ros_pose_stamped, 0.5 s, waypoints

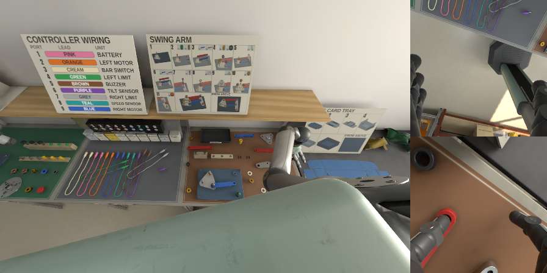R 392 -607 828, -1 -17 -99, -90 -43 8, 72, tips 0 -44 145, 23 103 129, 0 45 147, -23 103 129. L 360 428 1379, 0 0 -100, 0 -100 0, 126, tips 0 76 145, 23 -74 147, 0 -74 147, -23 -74 147. Base. Head -13 56. Camera 122 -15 1614, 54 -13 -83, -22 -97 0
right_pose: {position: {x: 0.3920, y: -0.6070, z: 0.8285}, orientation: {x: 0.844, y: -0.530, z: 0.042, w: 0.073}}
right_gripper: {position: 0.0716}
right_thumb: {thumb_x: 0.0000, thumb_y: -0.0444, thumb_z: 0.1446}
right_index: {index_x: 0.0230, index_y: 0.1026, index_z: 0.1290}
right_middle: {middle_x: 0.0000, middle_y: 0.0449, middle_z: 0.1467}
right_ring: {ring_x: -0.0230, ring_y: 0.1025, ring_z: 0.1292}
left_pose: {position: {x: 0.3604, y: 0.4280, z: 1.3788}, orientation: {x: 1.000, y: 0.000, z: -0.001, w: 0.001}}
left_gripper: {position: 0.1261}
left_thumb: {thumb_x: 0.0000, thumb_y: 0.0757, thumb_z: 0.1449}
left_index: {index_x: 0.0230, index_y: -0.0740, index_z: 0.1466}
left_middle: {middle_x: 0.0000, middle_y: -0.0740, middle_z: 0.1465}
left_ring: {ring_x: -0.0230, ring_y: -0.0740, ring_z: 0.1465}
base: {forward: 0.0000, left: 0.0000, turn_left: 0.000}
head: {pan: -0.227, tilt: 0.976}

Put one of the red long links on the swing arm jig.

right_pose: {position: {x: 0.4167, y: -0.5665, z: 0.8235}, orientation: {x: 0.845, y: -0.529, z: 0.036, w: 0.076}}
right_gripper: {position: 0.0759}
right_thumb: {thumb_x: 0.0000, thumb_y: -0.0491, thumb_z: 0.1457}
right_index: {index_x: 0.0230, index_y: 0.1025, index_z: 0.1288}
right_middle: {middle_x: 0.0000, middle_y: 0.0448, middle_z: 0.1468}
right_ring: {ring_x: -0.0230, ring_y: 0.1037, ring_z: 0.1277}
left_pose: {position: {x: 0.3608, y: 0.4278, z: 1.3791}, orientation: {x: 1.000, y: 0.000, z: -0.001, w: 0.000}}
head: {pan: -0.225, tilt: 0.976}
